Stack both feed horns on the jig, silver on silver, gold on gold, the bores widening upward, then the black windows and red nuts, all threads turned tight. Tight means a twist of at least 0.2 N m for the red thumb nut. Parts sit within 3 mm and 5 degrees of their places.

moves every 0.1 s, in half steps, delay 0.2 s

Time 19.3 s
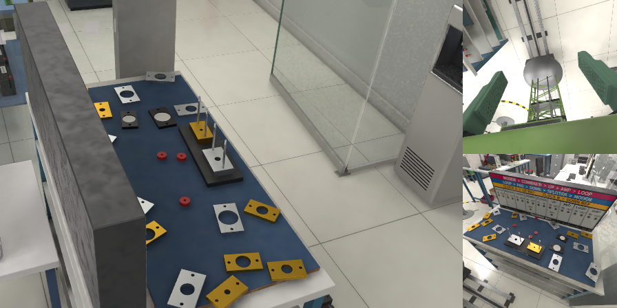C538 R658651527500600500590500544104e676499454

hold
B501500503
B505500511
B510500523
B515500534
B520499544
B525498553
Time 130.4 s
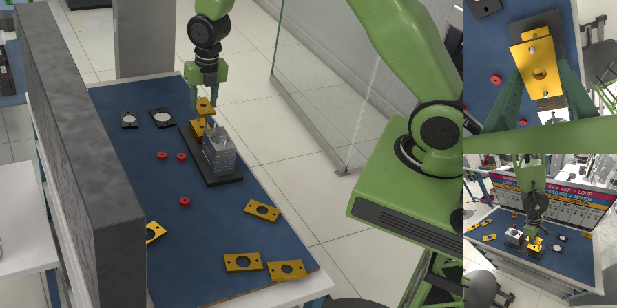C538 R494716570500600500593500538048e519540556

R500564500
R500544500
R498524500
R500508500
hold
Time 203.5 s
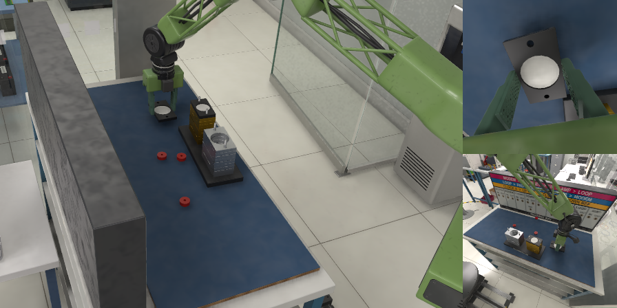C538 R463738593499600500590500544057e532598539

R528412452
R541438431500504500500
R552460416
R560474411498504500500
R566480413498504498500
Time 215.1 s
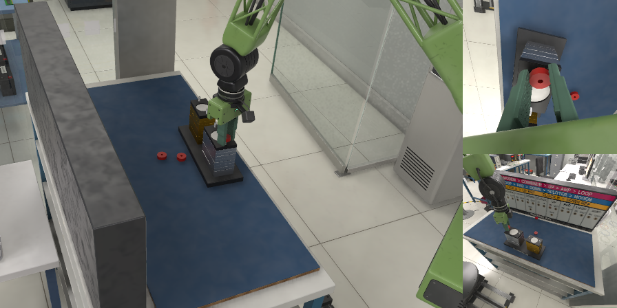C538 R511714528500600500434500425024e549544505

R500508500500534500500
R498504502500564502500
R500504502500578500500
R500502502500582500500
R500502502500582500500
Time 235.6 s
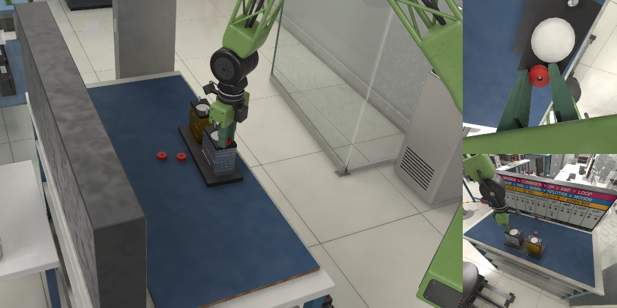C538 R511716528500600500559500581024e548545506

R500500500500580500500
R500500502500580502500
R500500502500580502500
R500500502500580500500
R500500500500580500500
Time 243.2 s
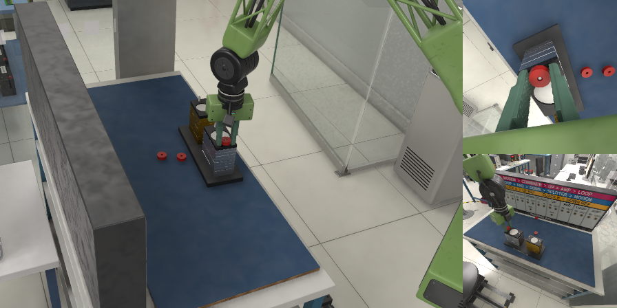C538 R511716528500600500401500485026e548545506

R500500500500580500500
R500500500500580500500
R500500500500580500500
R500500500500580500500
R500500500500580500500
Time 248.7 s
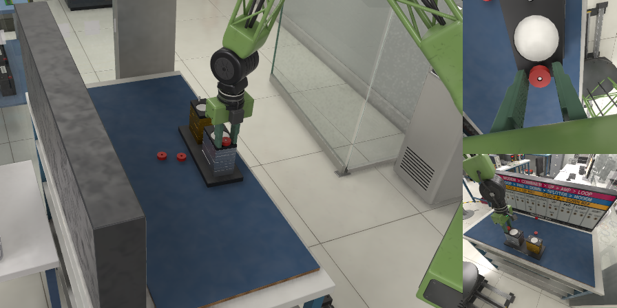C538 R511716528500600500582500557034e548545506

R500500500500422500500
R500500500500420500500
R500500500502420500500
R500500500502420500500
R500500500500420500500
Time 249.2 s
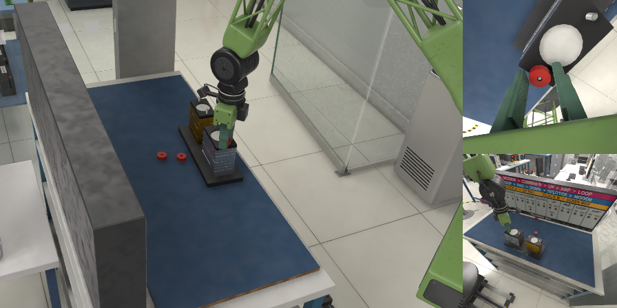C538 R511716528500600500521500598034e548545506

R500500500500420500500
R500500500500420500500
R500500500500420500500
R500500500500420500500
R500500500500420500500
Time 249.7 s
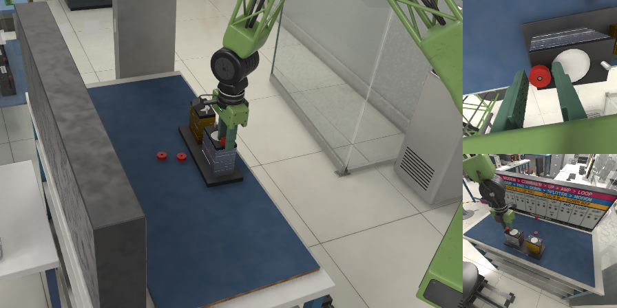C538 R511716528500600500448500585034e548545506

R500500500502420500500
R500500500502422500500
R500500500500422500500
R500500500500420500500
R500500500500420500500
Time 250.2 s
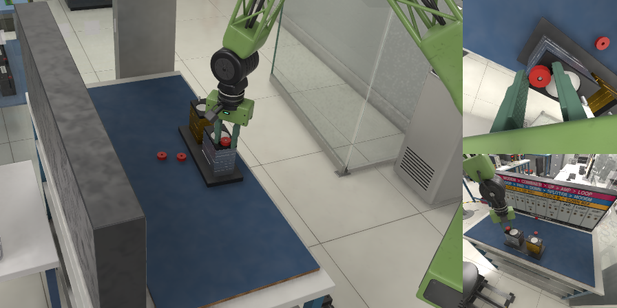C538 R511716528500600500403500526034e548545506

R500500500500420500500
R500500500500420500500
R500500500500420500500
R500500500500426500500
R502500500500454500500
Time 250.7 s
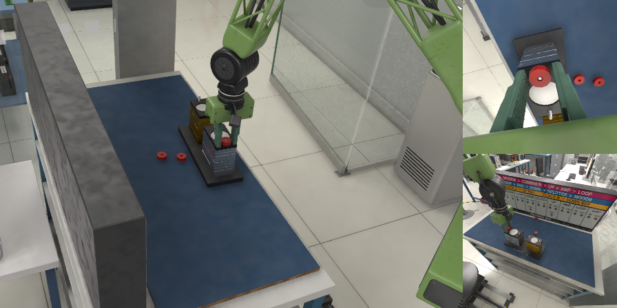C538 R511716528500600500412500452034e548545506

hold
R500500500
R500500500500500500466
hold
hold
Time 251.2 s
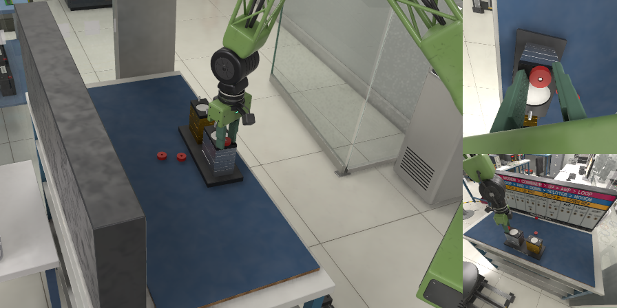C538 R511716528500600500434500425034e548545506

hold
hold
hold
R500498502500536500500
R500498502500570500500
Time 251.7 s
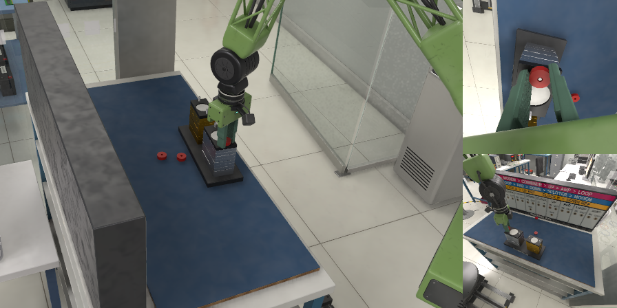C538 R511716528500600500434500425025e548545506

R500498500500580500500
R500498500500582500500
R500498500500582500500
R500498502500582500500
R500498502500582500500
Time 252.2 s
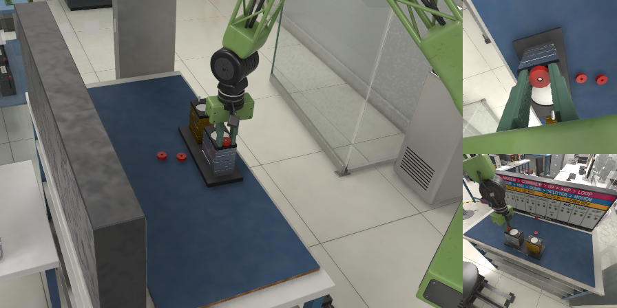C538 R511716528500600500407500464024e548545506

R500498502500582500500
R500498500500582500500
R502498500500582500500
R502498500500582500500
R502498500500582500500
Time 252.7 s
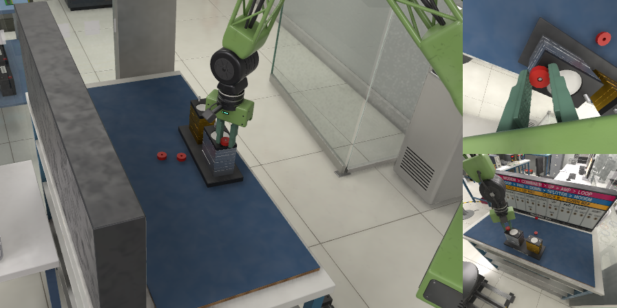C538 R510716528500600500408500540024e548545506

R502498500500582500500
R502498500500582500500
R502498500498582500500
R502498500498582500500
R502498500500582500500
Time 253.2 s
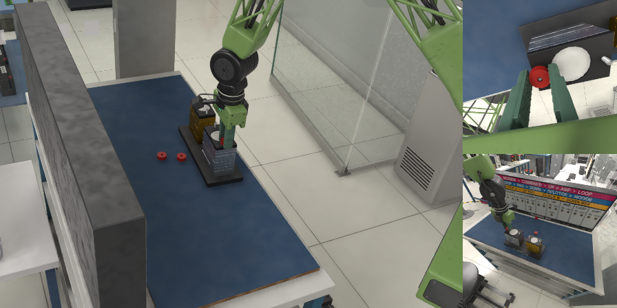C538 R510716528500600501470499595024e548545506

R502498500500582500500
R502498500500582500500
R502498500500582500500
R502498500498582500500
R502498500498582500500
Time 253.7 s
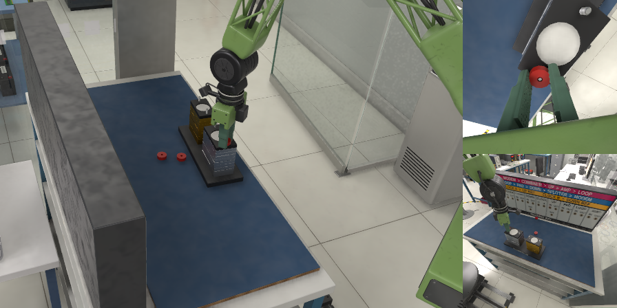C538 R510716528500600500539500592024e548545506

R502498500500582500500
R502498500500580500500
R502498500500580500500
R500498500500582500500
R500498500500582500500
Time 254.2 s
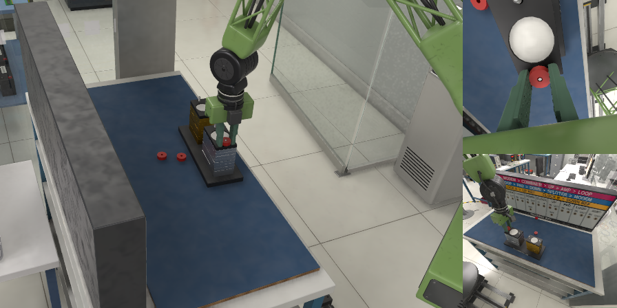C538 R511716528500600500595500532024e548545506

R500498500500582500500
R500498500500582500500
R500498500500582500500
R500498500500582500500
R500498500500582500500
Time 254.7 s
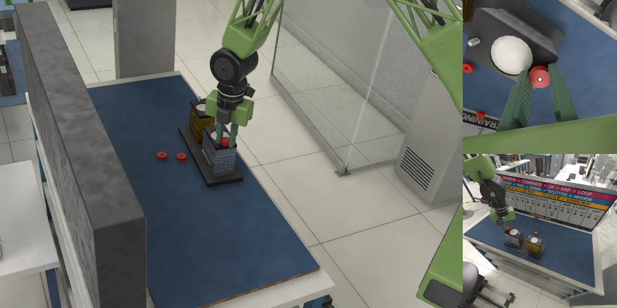C538 R511716528500600500593500463024e548545506

R500498500500582500500
R500498500500582500500
R500498500500582500500
R500498500500582500500
R500498500500560500500
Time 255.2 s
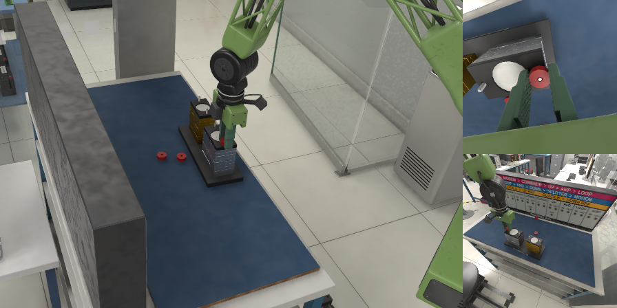C538 R511716528500600500533500406024e548545506

R500498500500526500500
R500498500500506500500
hold
hold
hold
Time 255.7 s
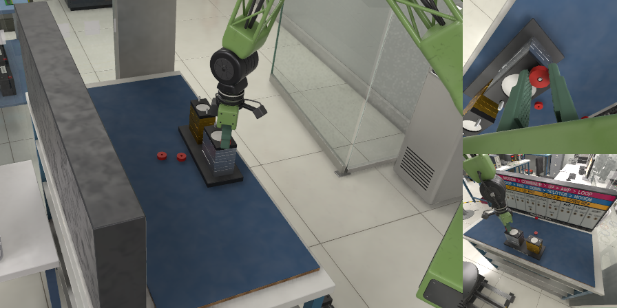C538 R511716528500600500491500400024e548545506

hold
hold
R500496500
hold
hold
R500496500500530500500
R500496500500554500500
R500496500500540500500
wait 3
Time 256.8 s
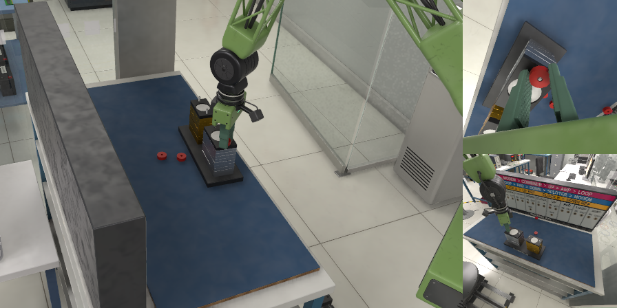C538 R511716528500600500465500406024e548545506

hold
hold
hold
R500494500
hold
hold
R500494500500500500510
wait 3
R500502500500482500500
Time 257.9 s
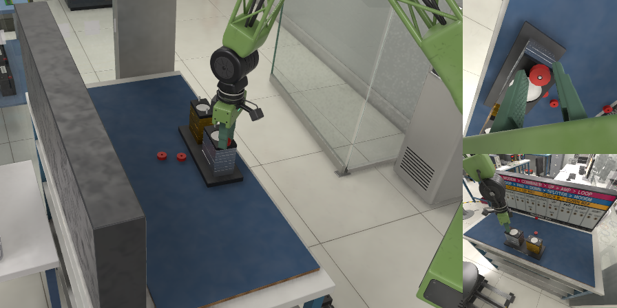C538 R511715528500600500465500406034e548545506

R500500500500450500500
R500500500500428500500
R500500500500422500500
R500500500500420500500
R500500500500420500500
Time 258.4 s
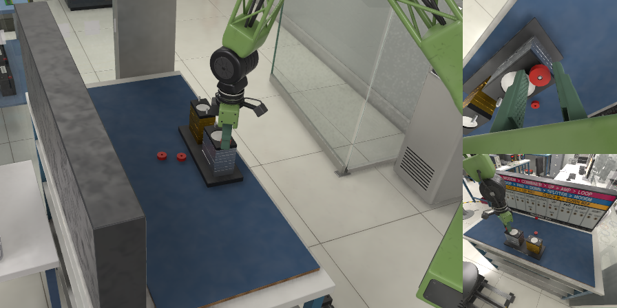C538 R511715528500600500504500400034e548545506

R500500500500420500500
R500500500500420500500
R500500500500422500500
R500500500500422500500
R500500500500420500500
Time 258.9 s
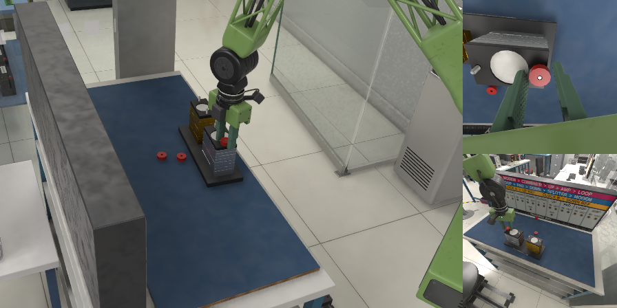C538 R511715528500600500567500425034e548545506

R500500500500420500500
R500500500500422500500
R500500500500422500500
R500500500500420500500
R500500500500424500500
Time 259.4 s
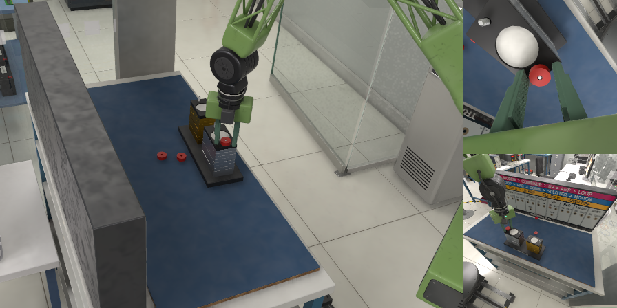C538 R511715528500600500600500498034e548545506

R500500500500450500500
hold
hold
R500500500500500500466
hold
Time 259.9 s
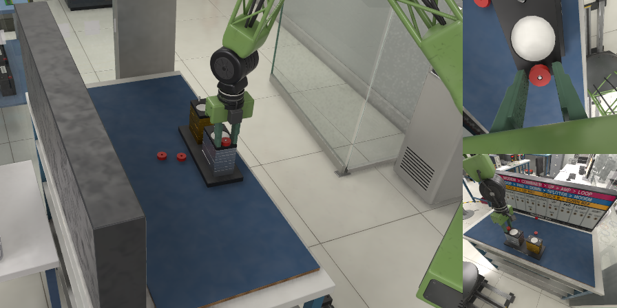C538 R511715528500600500591500542034e548545506

hold
hold
hold
hold
hold
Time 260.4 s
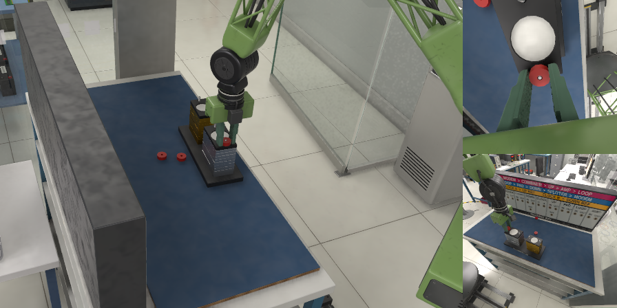C538 R511716528500600500591500542024e548545506

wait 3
R500502500
hold
R500504500
hold
hold
R500504500500534500500
R500504500500568500500
R500504500500580500500
R500504500500582500500
R500504500500582500500
R500504500500582500500
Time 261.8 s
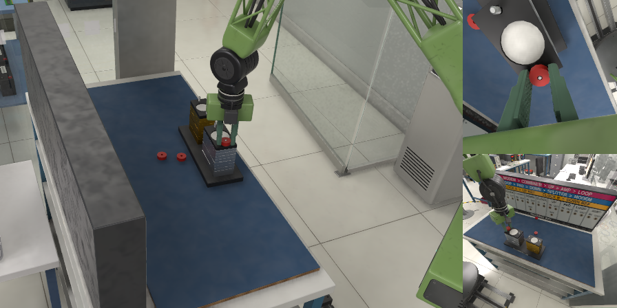C538 R511716528500600500600500504024e548545506

R500504500500582500500
R500502500500582500500
R500502500500580500500
R500502500500580500500
R500502500500582500500
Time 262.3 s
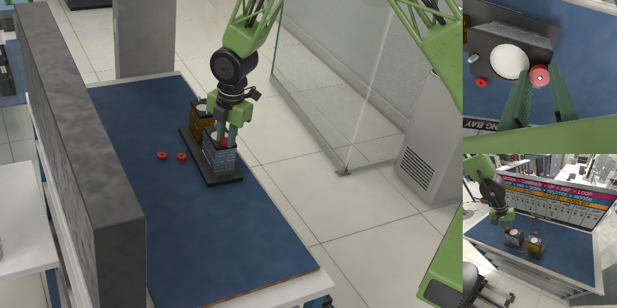C538 R511716528500600500580500440024e548545506

R500502500500582500500
R500502500500580500500
R500502500500570500500
R500502500500542500500
hold
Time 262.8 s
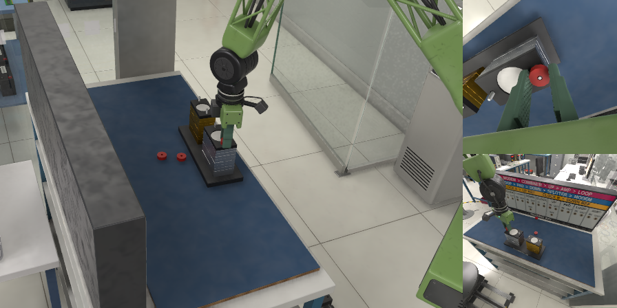C538 R511716528500600500509500400024e548545506

hold
R500502500500530500500
R500502500500554500500
R500502500500540502500
hold
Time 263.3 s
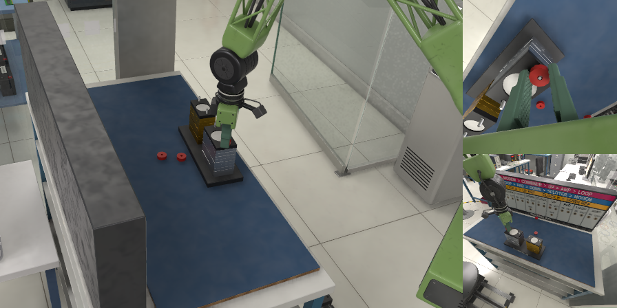C538 R511716528500600500488500401024e548545506

R500502500500502500500
hold
hold
R500502500500500500510
hold
hold
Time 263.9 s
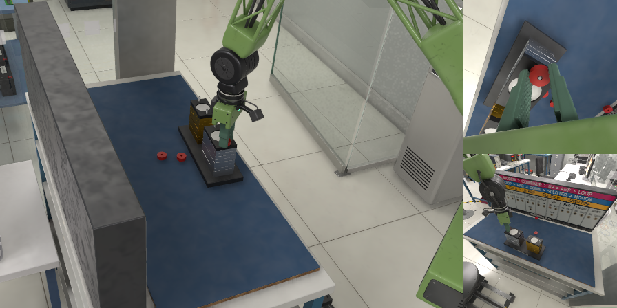C538 R511716528500600500465500406024e548545506

hold
R500500500500494500500
R500500500500466500500
R500500500500436500500
R500500500500424500500
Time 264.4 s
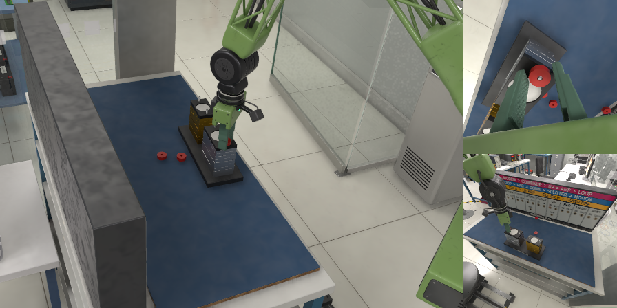C538 R511716528500600500467500406034e548545506

R500500500500422500500
R500500500500420500500
R500500500500420500500
R500500500500422500500
R500500500500422500500
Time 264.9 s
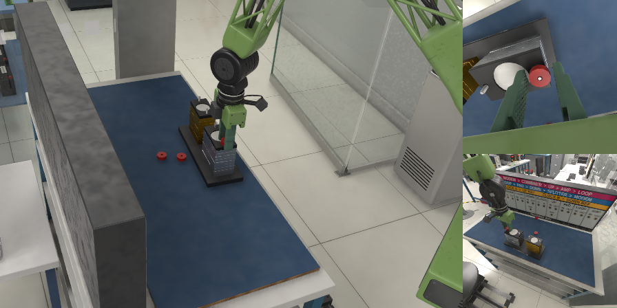C538 R510716528500600500541500409034e548545506

R500500500500420500500
R500500500500420500500
R500500500500420500500
R500500500500420500500
R500500500500420500500
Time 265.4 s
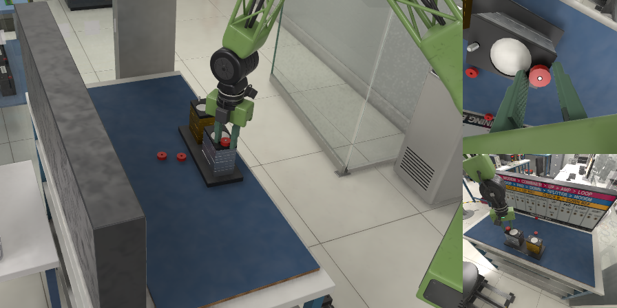C538 R510716528500600500592500462034e548545506

R500500500502422500500
R500500500502422500500
R500500500500436500500
R500500500500466500500
hold
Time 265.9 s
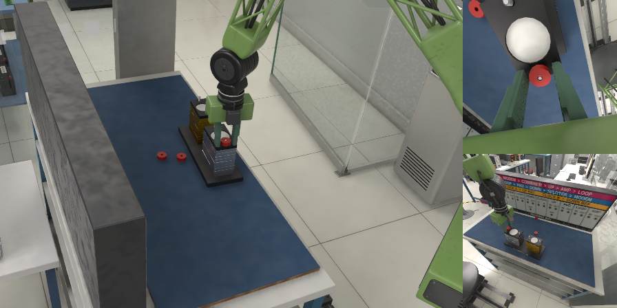C538 R510716528500600501596500528034e548545506

hold
R500500500500502500466
hold
hold
R500500500
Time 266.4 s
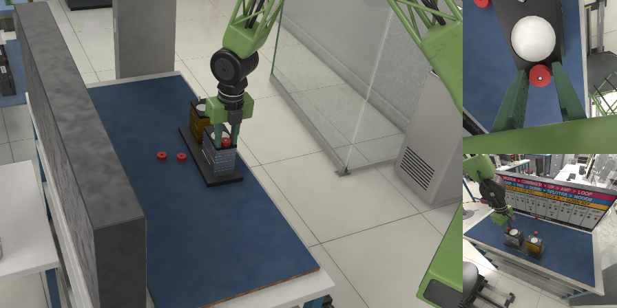C538 R510716528500600500591500542033e548545506

hold
hold
R500500500
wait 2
R500500500500534500500
R500500500498568500500
R500500500498580500500
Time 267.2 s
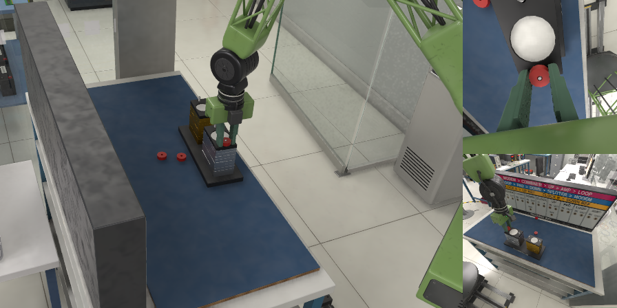C538 R511716528500600500592500539024e548545506

R500500500500580500500
R500500500500580500500
R500500500500580500500
R500500500500580500500
R500500500500582500500
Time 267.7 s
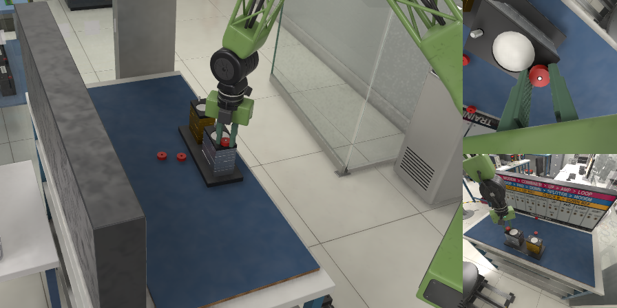C538 R510716528500600500596500473024e548545506

R500500500500582500500
R500500500500582500500
R500500500500580500500
R500500500500580500500
R500500500500582500500
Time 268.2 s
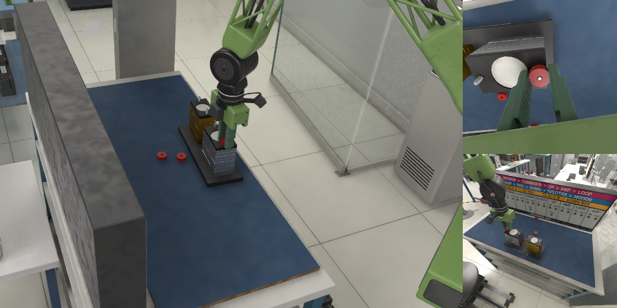C538 R510716528500600500545500411024e548545506

R500500500500572500500
R500500500500542500500
hold
hold
R500500500500530500500
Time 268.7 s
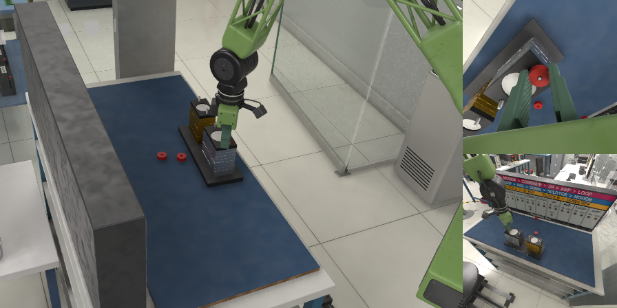C538 R510716528500600500491500400024e548545506

R500500500500556500500
R500500500500542500500
R500500500500516500500
hold
hold
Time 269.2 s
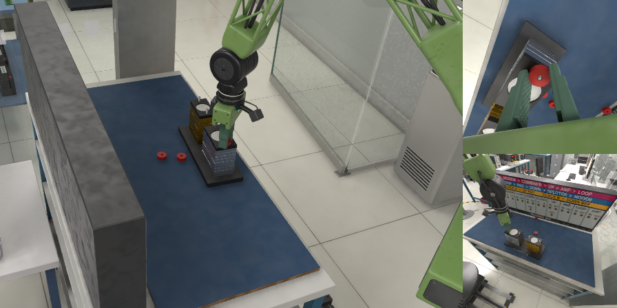C538 R510716528500600500466500406026e548545506

R500500500500502500510
hold
hold
hold
R496486500500496500500
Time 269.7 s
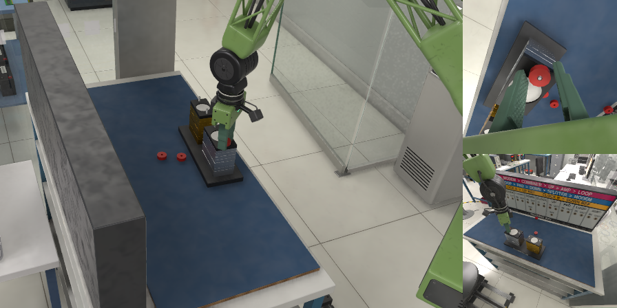C538 R510716528500600500465500406036e548545506

R490460501500490500500
R470452502500474502500
R444470504500452504500
R424492506500438504500
R418504506500434502500
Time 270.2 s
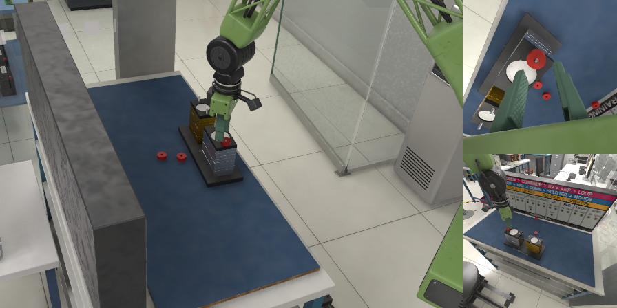C538 R508709528499600500474500403036e550541503

R420508506500434504500
R420512506500434504500
R424510506500434504500
R426510504502432506500
R428510503502432506500
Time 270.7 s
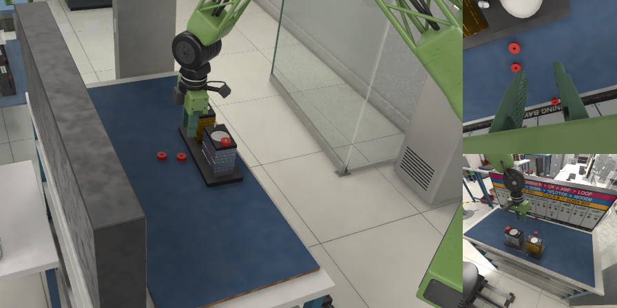C538 R484710530497600499541500409036e543548502

R432510501502434506500
R434512499502434506500
R438510499504434506500
R442510496504434506500
R444510496504434506500
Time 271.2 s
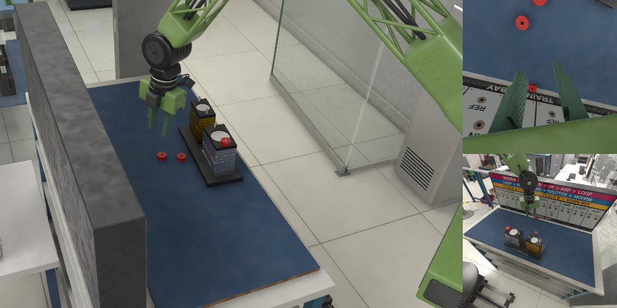C538 R465713530493600498587505451036e534557501

R447510494504434506500
R451512492506434506500
R455510489507434508500
R461510485507432508500
R467510484506434506500
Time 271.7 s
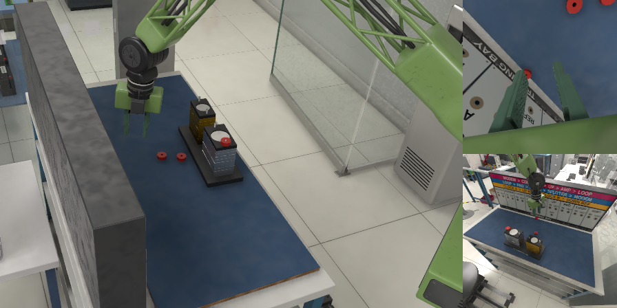C538 R451716529490599497599510512036e527565499

R473510482506434506500
R478510480507434508500
R486512475509434507500
R490514473508434505500
R492514473508434505500
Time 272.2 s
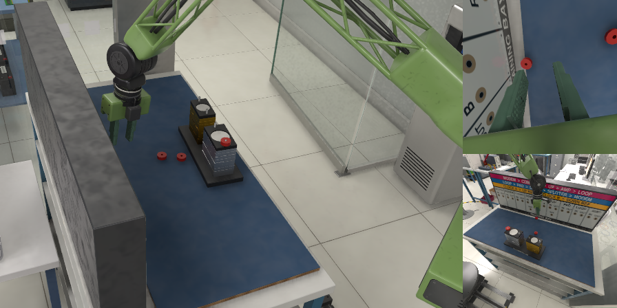C538 R443718525487599496576513564036e523570497

R492516475509434507500
R492520475511434507500
R490526475511434507500
R488532475511434507500
R488538479510440505500
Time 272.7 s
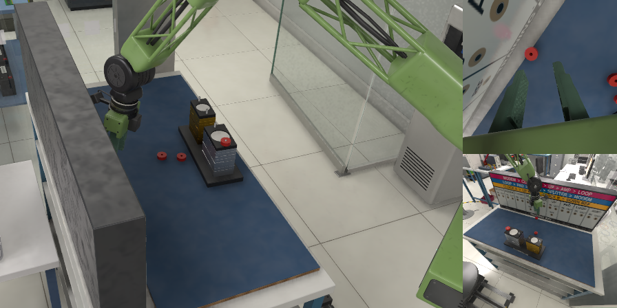C538 R441722517483599495523508597036e521571493

R489544485508450505500
R491536491506466504500
R496516498
hold
hold
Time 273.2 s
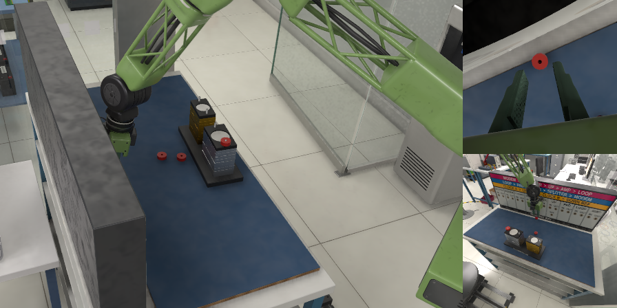C538 R437733512481598495472500596036e516578492

hold
hold
R496522498
R492544497
R492548497
R492536499
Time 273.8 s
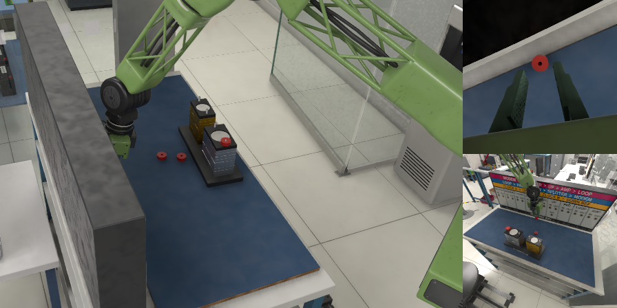C538 R437736512481598495472500596036e515580492

R494526498
R496522498
R498510500
R500502500
hold
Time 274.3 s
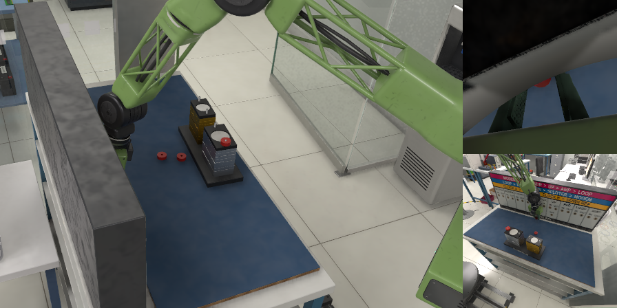C538 R435744512481598495472500596036e511588492

R500500500500498500464
R500500500
hold
hold
hold
